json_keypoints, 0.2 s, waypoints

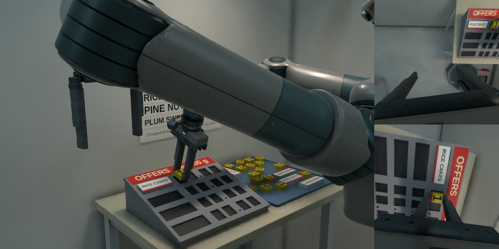R 656 47 120, 30 -4 -95, 94 -15 31, 39. L 500 418 335, 0 0 -100, 0 -100 0, 128. Base. Camera -121 850 510, 67 -72 -20, -73 -68 -2
{"right": {"points": [619.8, 52.3, 234.0, 628.5, 51.5, 110.7, 684.0, 42.6, 128.8]}, "left": {"points": [500.5, 418.1, 455.4, 500.3, 343.9, 335.5, 500.2, 491.9, 335.2]}, "base": [0.0, 0.0, 0.000]}

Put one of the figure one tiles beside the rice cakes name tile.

{"right": {"points": [617.1, 51.6, 242.4, 628.6, 50.3, 120.0, 678.5, 42.3, 136.3]}, "left": {"points": [500.4, 418.0, 455.4, 500.3, 343.9, 335.4, 500.2, 491.9, 335.3]}}
